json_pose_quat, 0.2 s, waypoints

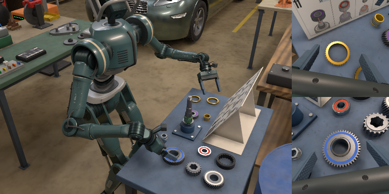R 487 -250 860, 45 54 -71, 77 -64 1, 110. L 484 319 863, 52 -46 -72, -66 -75 0, 88. Base. Camera 894 -1123 1756, -43 72 -54, 86 51 -1
{"right": {"position": [0.487, -0.250, 0.860], "rotation": [0.158, -0.837, -0.395, -0.345], "gripper": 0.110}, "left": {"position": [0.484, 0.319, 0.863], "rotation": [0.134, 0.867, -0.327, 0.351], "gripper": 0.088}, "base": [0.000, 0.000, 0.000]}

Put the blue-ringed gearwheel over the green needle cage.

{"right": {"position": [0.497, -0.237, 0.851], "rotation": [0.157, -0.838, -0.391, -0.346]}}
